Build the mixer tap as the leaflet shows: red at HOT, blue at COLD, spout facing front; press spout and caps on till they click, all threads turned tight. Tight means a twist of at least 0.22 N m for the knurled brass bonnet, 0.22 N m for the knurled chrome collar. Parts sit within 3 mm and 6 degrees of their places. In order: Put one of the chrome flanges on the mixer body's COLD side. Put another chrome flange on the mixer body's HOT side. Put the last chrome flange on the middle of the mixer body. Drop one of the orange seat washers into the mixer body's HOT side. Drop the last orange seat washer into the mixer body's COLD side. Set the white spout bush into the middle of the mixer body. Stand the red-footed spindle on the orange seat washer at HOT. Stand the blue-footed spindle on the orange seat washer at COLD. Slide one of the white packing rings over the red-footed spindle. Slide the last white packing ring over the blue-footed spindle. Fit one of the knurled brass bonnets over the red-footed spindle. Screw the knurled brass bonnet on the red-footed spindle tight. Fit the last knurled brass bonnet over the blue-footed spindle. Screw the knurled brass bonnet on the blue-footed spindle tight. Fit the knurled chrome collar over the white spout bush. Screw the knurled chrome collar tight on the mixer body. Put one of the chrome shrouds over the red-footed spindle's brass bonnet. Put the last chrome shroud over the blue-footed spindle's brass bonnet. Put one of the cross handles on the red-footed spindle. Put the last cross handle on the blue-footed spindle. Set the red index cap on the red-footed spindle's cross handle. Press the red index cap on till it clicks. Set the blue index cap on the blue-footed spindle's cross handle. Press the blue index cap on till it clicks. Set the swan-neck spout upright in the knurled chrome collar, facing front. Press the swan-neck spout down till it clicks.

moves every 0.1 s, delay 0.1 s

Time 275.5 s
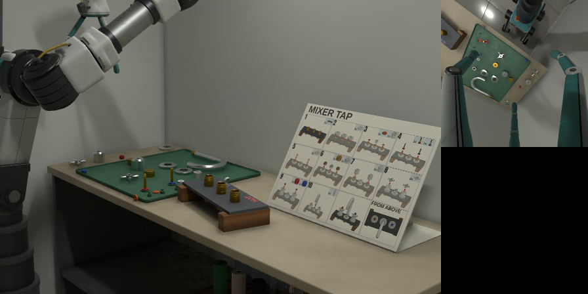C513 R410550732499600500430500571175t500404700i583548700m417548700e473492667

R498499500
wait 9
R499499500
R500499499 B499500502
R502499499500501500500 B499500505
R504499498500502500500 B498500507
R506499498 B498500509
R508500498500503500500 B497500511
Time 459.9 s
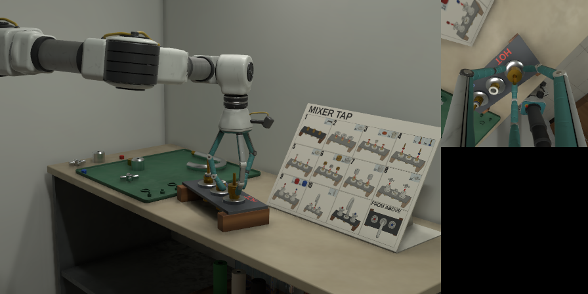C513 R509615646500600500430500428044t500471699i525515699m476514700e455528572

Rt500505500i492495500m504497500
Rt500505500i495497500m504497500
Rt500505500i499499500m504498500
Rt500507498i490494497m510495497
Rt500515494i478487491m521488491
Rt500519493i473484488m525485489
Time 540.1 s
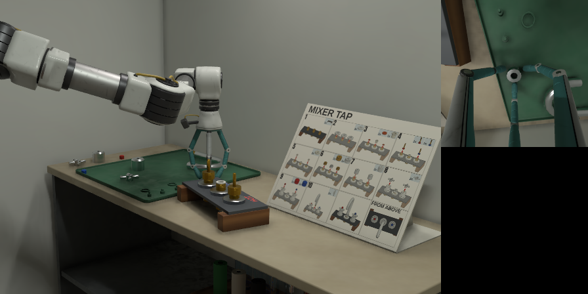C513 R492632728500600499499501600046t500471699i525514699m475515700e463559640

R498499499
hold
Rt500505500i495498500m504497500
Ri491495500
Rt500505500i496498500m504497500
Rt500505500i496497500m505497500
Rt500501500i499500500m501500500
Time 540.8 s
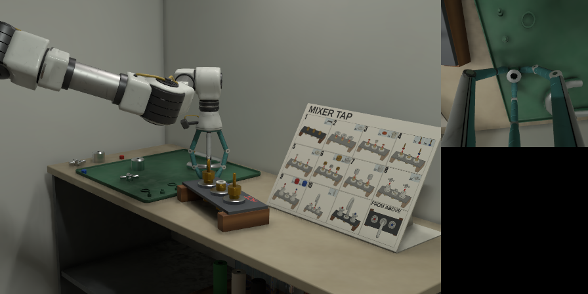C513 R492632727500600499499501600034t500476699i519511699m479512700e463559640

Rt500504499i493496498m506497498
Rt500509497i488493496m512493496
Rt500511496i485491495m515491495
R499492499i486492495
R499481497
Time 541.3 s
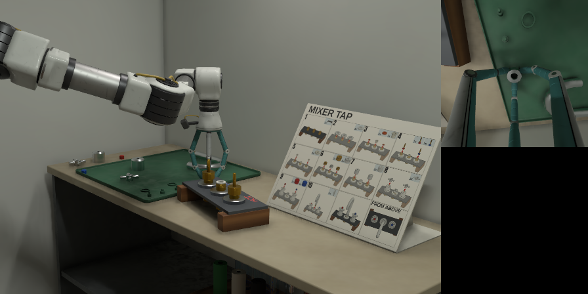C513 R492632727500600499499501600029t500479698i517510699m481511699e463559640

R500469489501496500500
R501460474501490500500t500509498
R503457459500480500500
R504457448500468500500t500511497i484490494m516490494
R504459444500457500500t500513496i482489493m518490493
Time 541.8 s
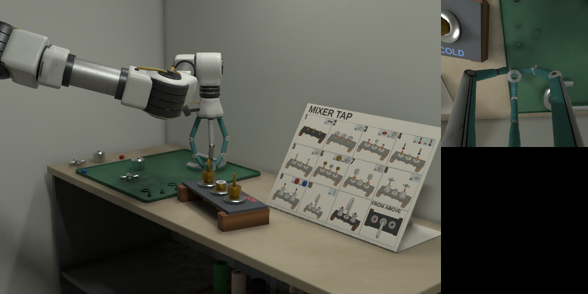C513 R493621721500600500489500599029t500479699i517510699m481511699e466554632

R504460442500448500500t500515495i480488492m520489492
R504460442500444500500m519489493
R504461442499442501500t500514496
R504465441499442501500m519488493
R504472439499442501500
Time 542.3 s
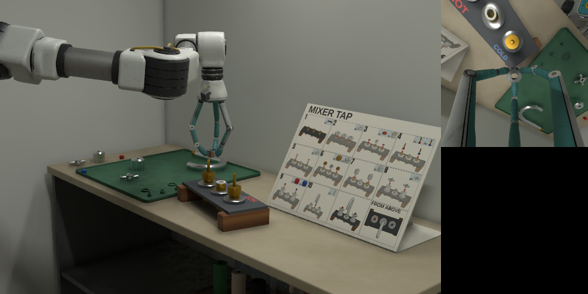C513 R495603695501600500421500562028t500480698i517510699m482511699e468538609

R504484438500447500500
R504498440500457500500
R503512451500470500500e485467463
R501523468
R500524484500493501500
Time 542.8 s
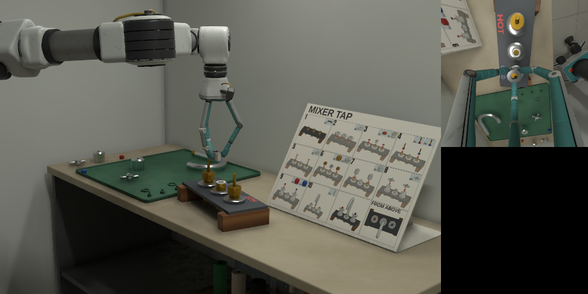C513 R497601671501600500400501502028t500479698i517510699m482510699e462519587

R499517494
hold
hold
R498498499500500499500
hold
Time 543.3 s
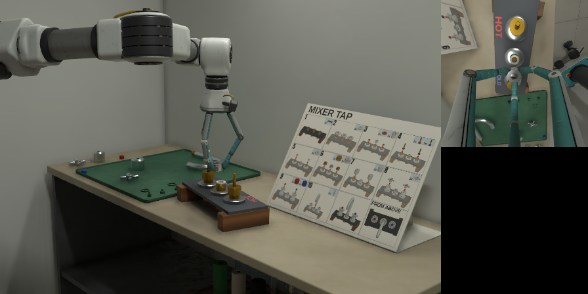C513 R497606669500600500400500499028t500479698i517510699m482510699e461518585

hold
R506506488
R512513478
R512515478
R506512486
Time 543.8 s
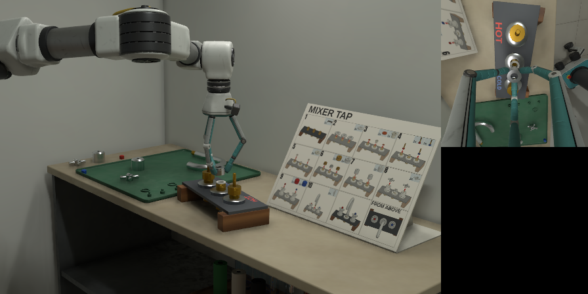C513 R500609665500600500400500499028t500479698i517510699m482510699e461516584

R501507495
R499505499
R498505500
R498506500
R498506500
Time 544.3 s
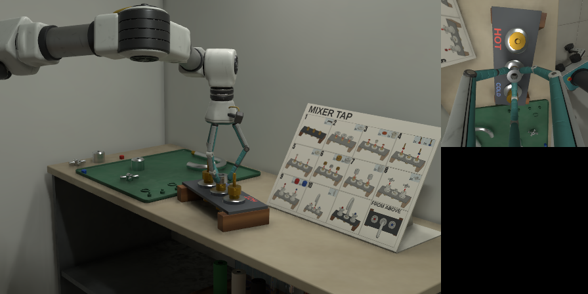C513 R501613663500600500400500499028t500479698i517510699m482510699e460515583

R499504500
Rt500511497i483489493m516490494
Rt500508499i486490495m513492496
Rt500510498i484489494m515491495
Rt500512497i481489493m517489494
Rt500514496i479488492m520488493
hold
R499499499500513500500t500521492i470482486m529482487
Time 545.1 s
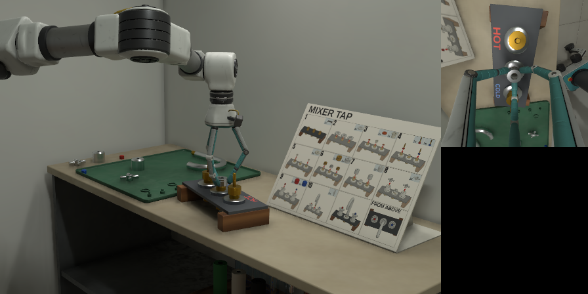C513 R501615663500600500400500499028t500480699i517509699m481511699e460516583

R499499499500535500500t500525491i465480483m534479484
R499499499500555500500t500522492i468482485m530481486
R499499500500567500500t500517494i472485488m526483489
R499499500500571500500
R499499500500572500500t500519493i470483486m529482487
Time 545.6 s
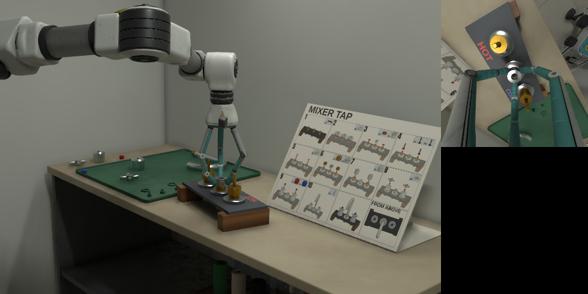C513 R501615663500600500417500556028t500481698i517509699m482511699e460516584

R499499500500572499500t500523492i465481483m533479484
R499499499500572499500t500527490i461479480m536477481
R499499499500572500500t500528489i459478478m538476480
R500499499500573500500e501505501
R500498499500573500500i459479479
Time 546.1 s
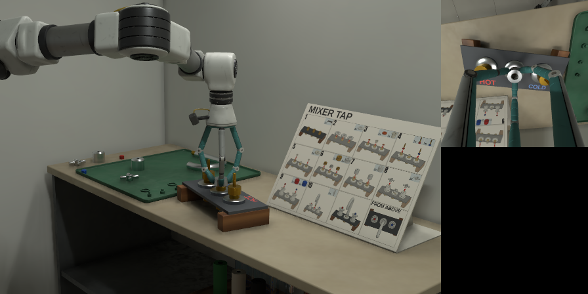C513 R501615663500600500505500600027t500481698i517509699m482511698e460515584

R500498499500573500500i458479479
R500498499500572500500
R500499499500572500500
R500499499499572500500
R500499498499573500500
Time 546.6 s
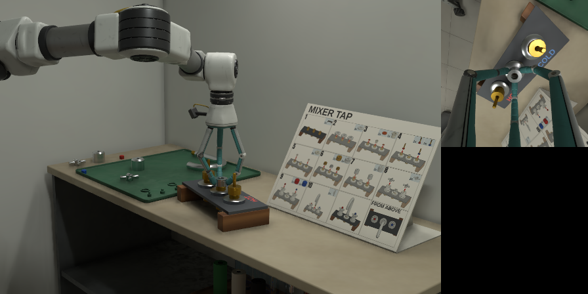C513 R501615663500600500589500546027t500480698i518509699m482511698e460515584

R500499498499573500500i458480479m537476481
R499498498500573499500
R499498498500572499500
R499498498500572500500
R499499498500572500500e501504501
